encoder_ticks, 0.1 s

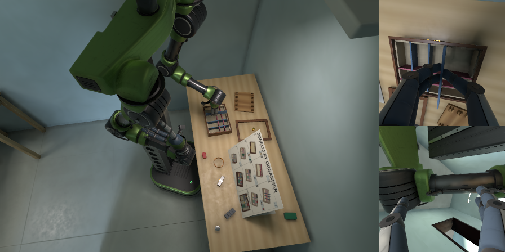R joints 7 -43 129 0 104 0, 66 -219 1421, -76 9 64, -63 8 -77, 126, tips 0 -75 146, 12 74 147, -12 74 147. L joints -9 -30 105 -25 -96 -53, 218 227 884, 2 -13 -99, -44 89 -13, 0, tips 0 7 144, 12 -7 146, -12 -7 146. Torso joints 841. Base. Camera 355 -552 2184, -18 43 -88, 95 30 -4
2124,1562,3519,2050,3228,2044,126,0,-75,146,12,74,147,-12,74,147,1944,1706,3243,1764,955,1441,0,0,7,144,12,-7,146,-12,-7,146,841,0,0,2048

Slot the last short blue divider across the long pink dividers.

2124,1562,3519,2050,3228,2043,126,0,-75,146,12,74,147,-12,74,147,1946,1708,3237,1766,959,1439,0,0,-20,127,12,17,133,-12,15,133,841,0,0,2048
